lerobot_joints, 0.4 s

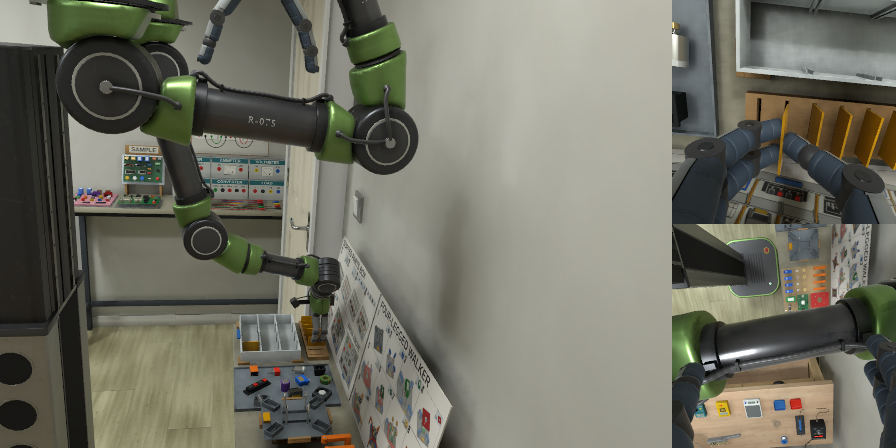R joints -4 76 129 -3 115 2, 274 -202 1619, 0 0 -100, 100 0 0, 126, tips 0 -75 146, 12 74 147, -12 74 147. L joints 10 9 65 -42 -72 -87, 494 363 854, 0 0 -100, -1 100 0, 0, tips 0 6 144, 12 -8 146, -12 -7 146. Torso joints 829. Base. Camera 235 -981 1625, 20 93 -30, 98 -18 8
{"right_j1.pos": -3.9, "right_j2.pos": 76.0, "right_j3.pos": 129.4, "right_j4.pos": -2.8, "right_j5.pos": 114.7, "right_j6.pos": 1.9, "right_grip.pos": 100, "right_thumb_x.pos": 0.0, "right_thumb_y.pos": -74.8, "right_thumb_z.pos": 145.6, "right_index_x.pos": 11.5, "right_index_y.pos": 73.6, "right_index_z.pos": 146.7, "right_middle_x.pos": -11.5, "right_middle_y.pos": 73.6, "right_middle_z.pos": 146.7, "left_j1.pos": 9.8, "left_j2.pos": 9.1, "left_j3.pos": 65.4, "left_j4.pos": -41.7, "left_j5.pos": -72.0, "left_j6.pos": -86.7, "left_grip.pos": 0, "left_thumb_x.pos": 0.0, "left_thumb_y.pos": 5.5, "left_thumb_z.pos": 144.2, "left_index_x.pos": 11.5, "left_index_y.pos": -7.5, "left_index_z.pos": 145.7, "left_middle_x.pos": -11.5, "left_middle_y.pos": -7.4, "left_middle_z.pos": 146.1, "t1.pos": 828.9, "forward.pos": 0.0, "left.pos": 0.0, "turn_left.pos": 0.0}

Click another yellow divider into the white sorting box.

{"right_j1.pos": -3.9, "right_j2.pos": 76.0, "right_j3.pos": 129.4, "right_j4.pos": -2.8, "right_j5.pos": 114.6, "right_j6.pos": 1.9, "right_grip.pos": 100, "right_thumb_x.pos": 0.0, "right_thumb_y.pos": -74.8, "right_thumb_z.pos": 145.6, "right_index_x.pos": 11.5, "right_index_y.pos": 73.6, "right_index_z.pos": 146.8, "right_middle_x.pos": -11.5, "right_middle_y.pos": 73.6, "right_middle_z.pos": 146.8, "left_j1.pos": 17.4, "left_j2.pos": -6.5, "left_j3.pos": 88.0, "left_j4.pos": -34.7, "left_j5.pos": -70.0, "left_j6.pos": -96.8, "left_grip.pos": 0, "left_thumb_x.pos": 0.0, "left_thumb_y.pos": -16.2, "left_thumb_z.pos": 131.2, "left_index_x.pos": 11.5, "left_index_y.pos": 9.9, "left_index_z.pos": 137.2, "left_middle_x.pos": -11.5, "left_middle_y.pos": 10.4, "left_middle_z.pos": 137.2, "t1.pos": 828.9, "forward.pos": 0.1, "left.pos": -0.1, "turn_left.pos": 0.0}
